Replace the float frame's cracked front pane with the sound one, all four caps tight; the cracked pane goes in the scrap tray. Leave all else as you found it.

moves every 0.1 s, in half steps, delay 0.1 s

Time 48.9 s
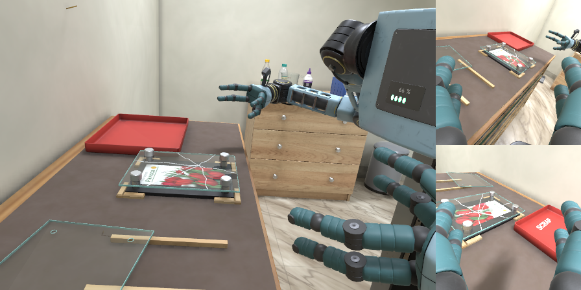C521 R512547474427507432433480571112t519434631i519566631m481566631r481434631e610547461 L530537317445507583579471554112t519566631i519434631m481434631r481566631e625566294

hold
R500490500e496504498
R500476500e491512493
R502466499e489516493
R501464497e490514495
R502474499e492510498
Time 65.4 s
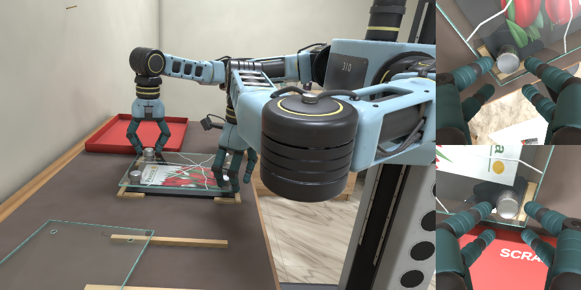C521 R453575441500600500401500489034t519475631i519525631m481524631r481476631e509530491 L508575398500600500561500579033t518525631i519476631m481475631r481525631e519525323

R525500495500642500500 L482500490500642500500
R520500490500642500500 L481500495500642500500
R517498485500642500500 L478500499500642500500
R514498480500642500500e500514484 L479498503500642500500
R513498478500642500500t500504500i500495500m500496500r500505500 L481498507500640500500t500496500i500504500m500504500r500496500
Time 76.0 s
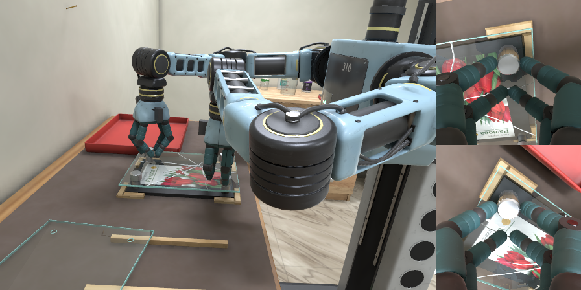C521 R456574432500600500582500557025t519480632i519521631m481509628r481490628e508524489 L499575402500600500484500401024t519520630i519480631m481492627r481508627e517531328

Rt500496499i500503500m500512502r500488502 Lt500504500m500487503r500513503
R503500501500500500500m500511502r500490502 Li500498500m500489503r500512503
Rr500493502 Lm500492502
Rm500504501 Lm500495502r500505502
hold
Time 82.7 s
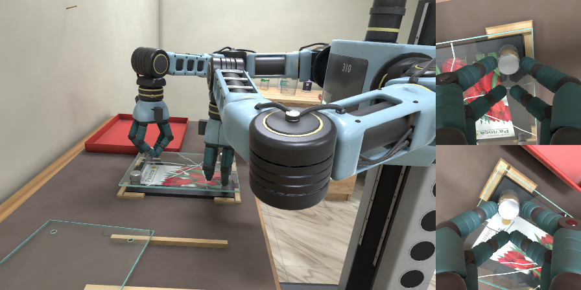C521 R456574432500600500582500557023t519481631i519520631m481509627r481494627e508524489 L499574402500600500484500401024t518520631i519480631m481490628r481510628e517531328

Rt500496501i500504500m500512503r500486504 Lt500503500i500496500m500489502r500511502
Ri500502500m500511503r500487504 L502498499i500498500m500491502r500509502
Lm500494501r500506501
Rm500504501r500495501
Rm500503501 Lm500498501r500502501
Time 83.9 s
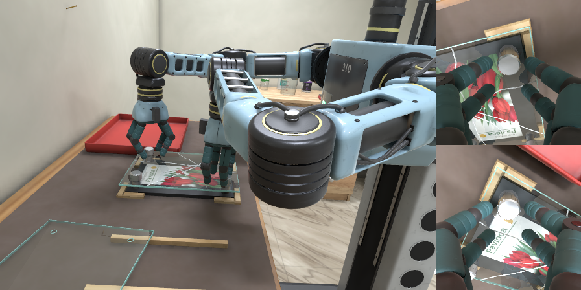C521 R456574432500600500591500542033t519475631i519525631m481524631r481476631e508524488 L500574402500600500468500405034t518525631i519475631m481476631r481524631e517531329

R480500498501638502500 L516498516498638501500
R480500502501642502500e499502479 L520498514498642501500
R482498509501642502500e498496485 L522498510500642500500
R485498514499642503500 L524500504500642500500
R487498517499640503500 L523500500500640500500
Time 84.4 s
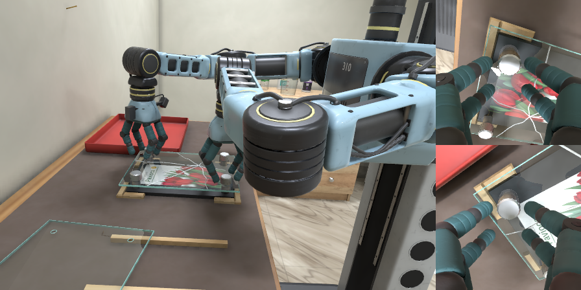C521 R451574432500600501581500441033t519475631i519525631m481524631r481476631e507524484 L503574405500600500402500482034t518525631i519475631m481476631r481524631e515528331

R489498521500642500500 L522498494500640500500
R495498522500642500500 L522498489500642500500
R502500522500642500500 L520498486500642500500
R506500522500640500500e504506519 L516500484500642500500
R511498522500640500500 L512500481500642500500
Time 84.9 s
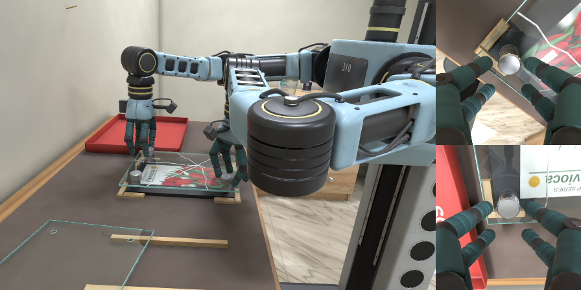C521 R449574437500600500485500401033t519475631i519525631m481524631r481476631e508526485 L508574404500600500439500579034t518525631i519475631m481476631r481524631e516527329

R512498521500642500500 L507500480498642501500
R519498516501642502500 L503498477498642501500
R522500513500642500500 L498498478498640501500
R523498507500642500500e505512516 L492498479500640500500
R524500504500642500500 L489500481499642498500
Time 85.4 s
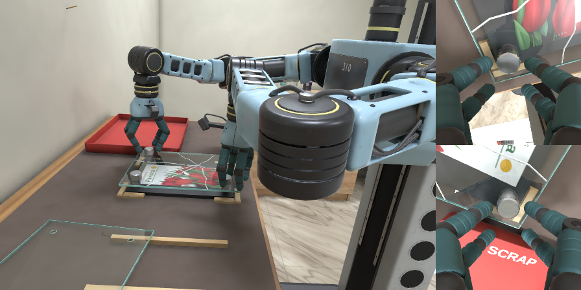C521 R452574440500600500405500468033t519475631i519525631m481524631r481476631e509529490 L508574399499600500542500591034t518525631i519475631m481476631r481524631e518525324

R524498497500642500500 L485500486499642498500
R524500493500642500500 L482500490500642500500e503486493
R522500489500642500500 L481498495500642500500
R520500486500642500500 L478498499500642500500
R515498482500642500500 L479498503500642500500
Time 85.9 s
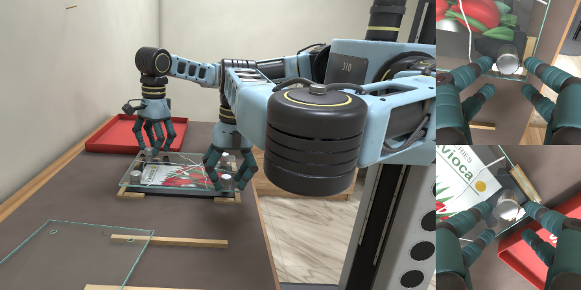C521 R457574439500600500428500570033t519475631i519525631m481524631r481476631e510533492 L504574396500600500600500504034t518525631i519475631m481476631r481524631e520523322

R511498479500642500500t500506500i500495500m500495500r500505500e499514479 L479500508500642500500t500495500i500505500m500505500r500495500
R505498478500640500500e497510476 L484500512501642502500
R502500480501634502500t500506500i500495500m500495500e497508476 L488498514501634502500t500495500i500505500m500505500r500494500
R501500486500592500500t500504500i500495500m500495500r500505500e499508479 L494498513498592501500t500495500i500505500m500505500r500495500
R501498495500540500500t500503499i500496499m500497499r500503499 L499498505498538501500t500498499i500503499m500503499r500497499
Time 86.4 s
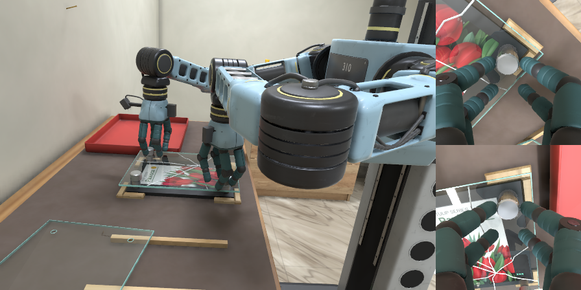C521 R458574435500600500525500597023t519481632i519520631m481520631r481480631e510536489 L500574398500600500552500415024t518520631i519479631m481480631r481519631e518522324

R502498508500466500500t500507497i500491497m500491497r500509497 L505500497500466500500t500494498i500509497m500509497r500491497
R505498516500408500500t500512495i500484494m500485494r500514494 L512500488500408500500t500490496i500516494m500515494r500485494
R502498522500372500500t500513494i500482492m500484493r500516493 L518498487500372500500t500488496i500519493m500517493r500483493
R498498524500360500500t500514495i500481493m500487495r500513495 L521498488500362500500t500489496r500488495
R493498523500358500500m500493497r500507497e497476518 L524498493501358502500t500488495i500520492m500508496r500492496
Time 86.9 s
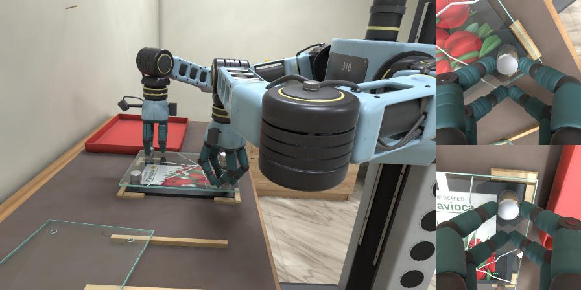C521 R458574437500600500481500598019t519483630i519518630m481506626r481493626e510536490 L502574397500600500584500446019t518517630i519481631m481494627r481506627e519522323

R489498521500358500500i500481493r500506498 L524498497500358500500t500488496r500493497
R484498516500360500500 L524498502500358500500i500520492
R482498513500360500500 L522498505500358500500
R479498508500358500500 L521498511500358500500e496502505
R479498503500358500500 L518498515500358500500e493502511
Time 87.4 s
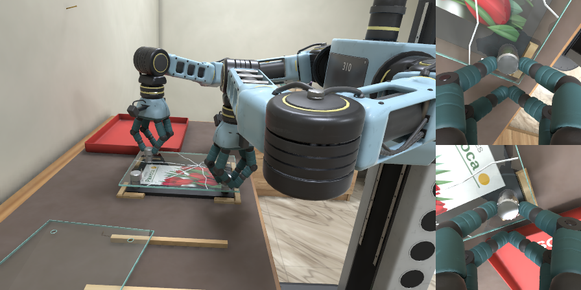C521 R455574440500600501404500528019t519482631i519518631m481506627r481494627e510532492 L506574397500600500587500550019t518517630i519482631m481494627r481506627e520524322

R478498499500358500500 L516498519500358500500e490502515
R480498493500358500500i500483493m500495498r500505498 L512498521500358500500i500518493m500506498r500494497
R484498489500358500500 L506498522501358502500
R486498485500358500500t499513495r500504498 L502498522501358502500t500489496i500517494m500505498r500495498
R490498483500358500500t499512496i500484494m500496498 L496498521501358502500
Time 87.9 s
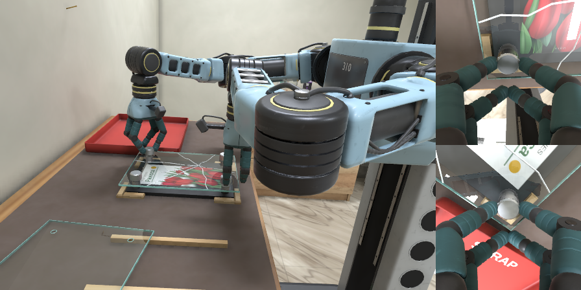C521 R450574439500600501431501427019t519483631i519518631m481506627r481494627e508528489 L509574401500600500495500600019t518517631i519482631m481494627r481506627e517525325

R493498481500358500500r500503499e496484477 L492498519500358500500t501490496i500516494m500504498r500496498
R498498478500358500500i500484494m500497499e497486479 L489498516500358500500t501490497i500515495m500503499r500497499
R503498477500358500500t500511497i500485494r500502499e496486481 L485498514500358500500i500514495
R508498479500358500500t500510497m500498499r500502499e497488488 L483500510501358502500i500515494m500504498r500496498
R514498480500358500500t500509497i500486495m500499499r500501499 L480500505501358502500
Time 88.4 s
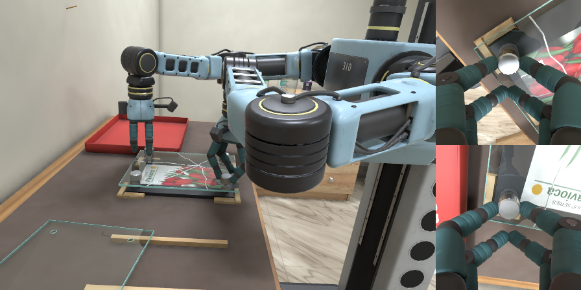C521 R449574435500600500533500406019t519483631i519519631m481507627r481493627e507525484 L506574405500600500409500542020t519518631i519482631m481493627r481506627e515527330

R517498483500358500500t500507497i500488496m500501500r500499500 L481500500501358502500t500490497i500513496m500503499r500497499
R521498488500358500500t500506498i500490497m500503501r500497501 L481498495500358500500t499491497i500512496m500502499r500498499
R523498491500358500500i500491497 L482498490500358500500i500511496m500501499r500499499
R526496496500360500500t500509498i500486495m500498500r500502500 L485498486500358500500t500492498m500501500r500499500
R526496501500360500500t500512496i500481492m500493497r500507497 L488496484500358500500i500510497m500500501r500501500
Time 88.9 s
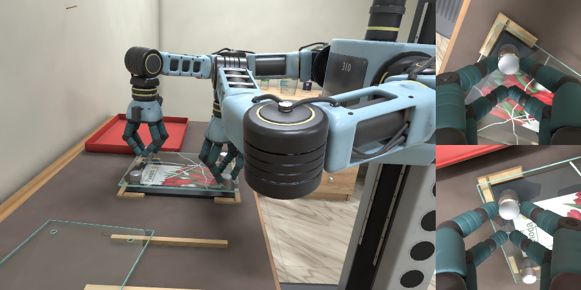C521 R453574431500600500599500486020t519483631i519519631m481509628r481491628e507524485 L501574405500600500421500438020t518518631i519482631m481493627r481507627e515529331

R525496506499366498500i500480492m500492496r500508496e501494518 L491496482501366502500t500491497i500512496m500501500r500499500
R516496504499406498500t500510496i500484494m500497498r500503498 L496496486501406502500t500492497i500511496
R509494504t500507498i500488497m500501501r500498501 L500496493t500493498i500509497m500499500r500501500
R504496502500486500500t500505498i500491497m500504502r500496502 L502496499500486500500t500495499i500507498m500497501r500503501
Rm500504502r500496502
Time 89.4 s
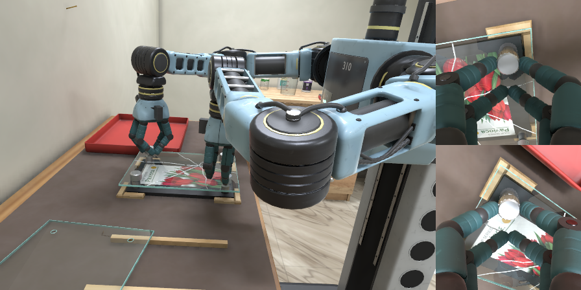C521 R456573432500600500583500556020t519483631i519519631m481507627r481493627e508524489 L499574402500600500484500401020t518518631i519481631m481492628r481508628e517530328

Ri500492497m500504501r500496501
Rt500505499r500497501
Rt500507498i500488496m500498499r500502499 Li500507498m500499500
R502496499500504500500t500511496i500482493m500491496r500509496 L503496501500504500500t500495498m500498500r500501500
R502486499500518500500t500513495i500480492m500489495r500511495 L502486503500518500500i500506498
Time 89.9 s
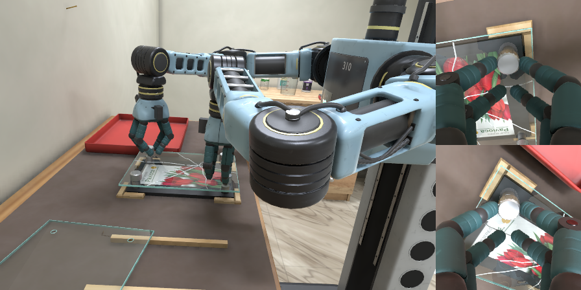C521 R456573432500600500582500557020t519483631i519519631m481510628r481490628e508523489 L499573402500600500484500401021t518518631i519481631m481490629r481510629e517530328

R500474500500536500500m500492497r500508497 L504474502500536500500i500507498m500499500
R509474507500550500500t500511497i500482494m500496499r500504499 L507474496500556500500t500493498i500511497m500504499r500497499
R519482516500558500500t500510497i500484494m500498499r500503499 L509484488500570500500t500489496i500518493m500510496r500491496
R529492525500562500500t500509498i500485495m500499500r500501500 L511494479500582500500t500487496i500521492m500512495r500488495
R533498532500566500500t500507498i500488496m500502501r500498501 L511498475498590501500
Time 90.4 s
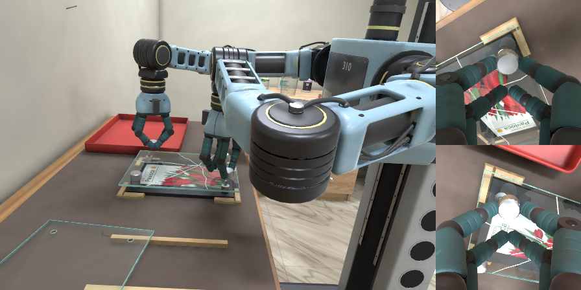C521 R458569434500600500596500528019t519483631i519519631m481506627r481493627e508523490 L500570401500600500450500414019t518517631i519481631m481493627r481507627e517528328

R537500534500568500500t500506498i500491497m500504501r500496501e513508546 L513500471498594501500t500490496i500517494m500505498r500495498
R537500534502570499500t500505499i500493498m500505502r500495502e515506545 L513500471498596501500t500492497i500513496m500501500r500499500
R538500533502570499500t500504499i500494499m500505502r500495502e516506542 L513500471499596498500t500494498i500510497m500498501r500502501
R538502533502570499500t500503499i500495499m500505502r500495502e515504540 L513500471499594498500t500496499i500508498m500497502r500504502
R537502534500570500500r500496501e517506541 L513500471500594500500i500507498m500496502r500504502e517492474
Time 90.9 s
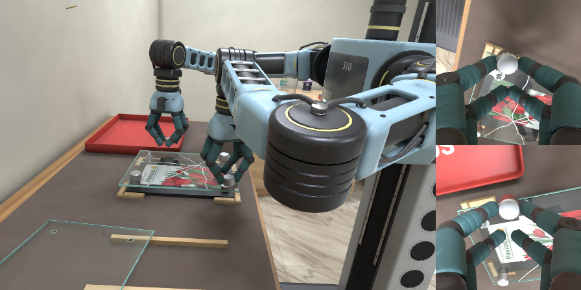C521 R466569441499600500597501476021t519483632i519520631m481511629r481488629e511525501 L503570394500600500405500469020t518517631i519481631m481492628r481507628e520527322

R537502534499570498500i500495499m500503501r500497501 L513502471500596500500t500497500i500506499m500496502r500505502
R537500534499572498500i500496499 L513500471498596501500t500498499i500505498m500496501
R537500534499572498500t500504499i500493498m500500499r500501500 L513502471498596501500i500505499m500496501r500504501
R537500534500570500500t500505499i500491497m500498499r500502499 L513500471498596501500i500504499
R538500533502570499500m500497499r500503499 L512500469499596498500
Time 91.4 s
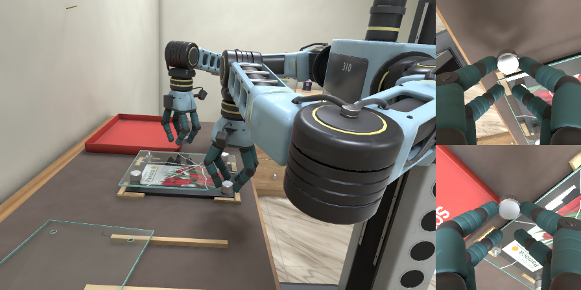C521 R473570449500600500570500428021t519483631i519520631m481514630r481486630e516526510 L505570388500600500409500541021t518518631i519481631m481487630r481513630e525526315

R538500533502570499500t500505498i500491497m500497499r500503499 L512500469499596498500t500494499i500509497m500504499r500496499
R537502534501570497500i500492498m500499500r500501500 L513502471500594500500t500491497i500515494m500509496r500491496
R536502532499570498500t500504498i500494498m500501500r500499500 L513504471500594500500t500487496i500520492m500515494r500485494
R535508531500568500500t500503499 L512508474500590500500t500490496i501517494m500509496r500491496
R527526526500560500500t500506499i500490497m500498500r500501500 L508524479500578500500t500493498i501512496m500501500r500499500
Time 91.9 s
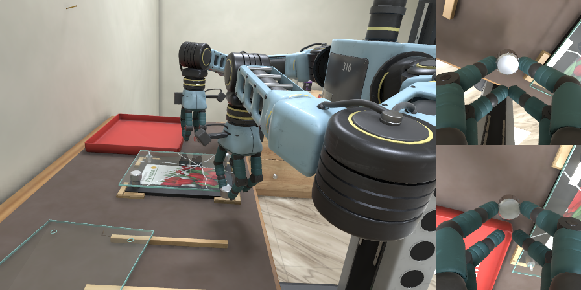C521 R481570456500600500523500403020t519483631i519520631m481512629r481487630e521528519 L508571381500600500460500592019t518517631i519482631m481494628r481506627e530525310

R517542517500550500500t500509498i500486495m500494498r500506498e517508517 L507542484498562501500t500495499i501510497m500498501r500502501
R509548511499536498500t500512496i500481493m500489495r500512495e512512509 L503548489498542501500t500496499i501508498m500496501r500504502
R503544505500522500500t500510496i499484494m500493497r500507497 L503544493500526500500t500496499i501506498m500495501r500504501
R502536503500512500500t500507498i499488496m500499500r500500499 L501536497500512500500t500497499i501505499r500505502
R503528501t500505498i499491497m500504501r500496501 L503530501i501505499m500496501
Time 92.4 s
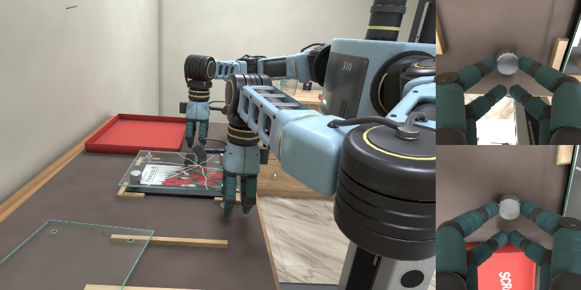C521 R484579459500600500491500400019t519483631i519519631m481507627r481493627e526531523 L509579378500600500497500600020t518518631i519481631m481490629r481510629e534528307

R503516501t500504499i499492498m500505502r500495502 Li501504499m500497501r500503501
Rt500503499i500495498 Lt500498499i501503499m500498501
Rt500501500i500498500m500499500r500501500 L502500499t500499500i500501500m500501500r500499500
Rt500499500i500501500m500498499r500502499 L502500499t500501500i500499500m500501499r500500499
Rt500497500i500503500m500500499r500500499 Lt500503500i500497500m500498500r500502500
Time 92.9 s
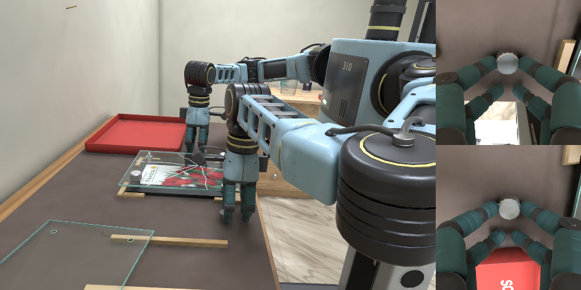C521 R484582459500600500490500401021t519482632i519520631m481510629r481489629e526532523 L509582378500600500498500600022t518518631i519480632m481487630r481513630e534529307

Rt500495500i500505500m500503500r500496500 Lt500505500i500495500m500495500r500505500
Rt500491500i500509500m500513502r500488502 Lt500508500i500492499m500489501r500511501
R502500499t500494499i500505499m500514502r500487502 Lt500506500i500495500m500489501r500511501
Ri500502499m500512502r500489502 Li500498500
Ri500499500m500508502r500493502 Lm500495501
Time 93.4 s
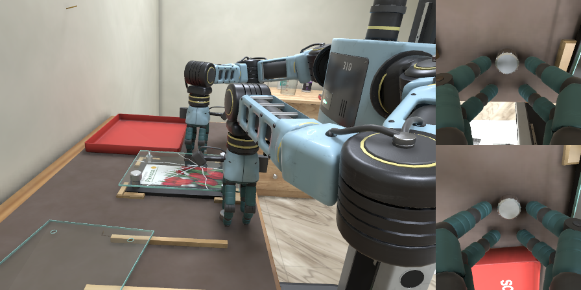C521 R484582459500600500490500400037t519474631i519527631m481520630r481480630e526532523 L509583378500600500498500600037t518526631i519473631m481478630r481522631e534529307

Rr500495501 Li500501500r500503501
hold
Lm500499500r500501500
Rm500501500
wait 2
R501478502 L503478501
R503454501 L500456500500502500500
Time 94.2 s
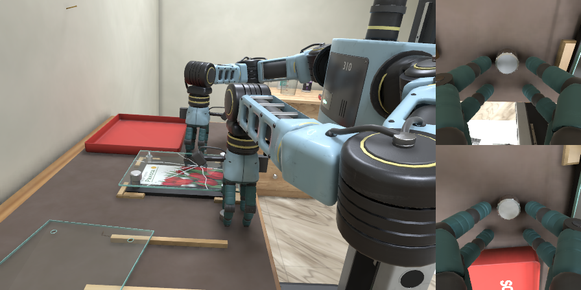C521 R484582459500600500490500400036t519474631i519526631m481526631r481474631e526532523 L509582378500600500498500600036t518526631i519474631m481474631r481526631e534529307

R505434497500508500500 L495434503500508500500
R509430492500522500500 L485430507500518500500
R517444485500552500500 L463444513500540500500
R526466477500582500500 L440466520500562500500e463484532
R534482470500604500500 L424480525500578500500e458486539
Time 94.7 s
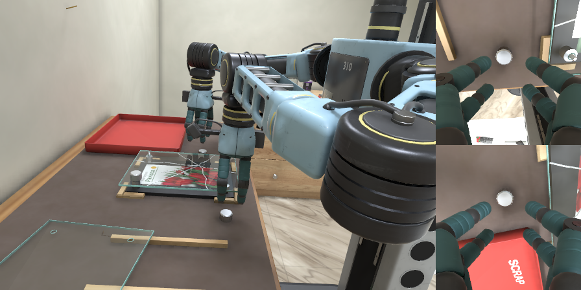C521 R486569458500600500471500404036t519474631i519526631m481526631r481474631e525528522 L504570380500600500514500599036t518526631i519474631m481474631r481526631e532525308

R537488468500616500500 L417488529500586500500
R539488467500620500500e488502484 L415488530501590502500
R539490467500620500500e487490487 L414490528501590502500
R540490466500620500500e486480488 L414490528499590503500
R540490466498620501500e488480491 L414490528499590503500
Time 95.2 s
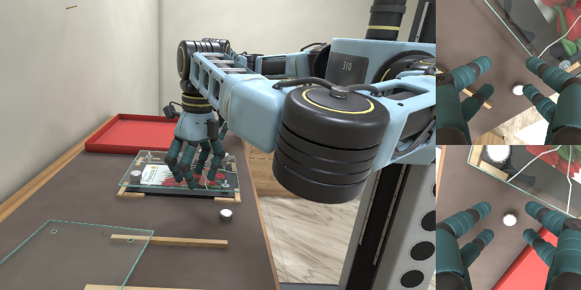C521 R494567450500600501407500462036t519474631i519526631m481526631r481474631e522529519 L485567386501600500572499569036t518526631i519474631m481474631r481526631e522523318

R539488467497620499500 L414488528499592503500
R539488467497620499500e487486487 L414490528501592502500
R539488467499620498500e484478481 L414490528501590502500
R539490467500618500500 L414490528501588502500
R536490471500610500500 L422490526499582503500
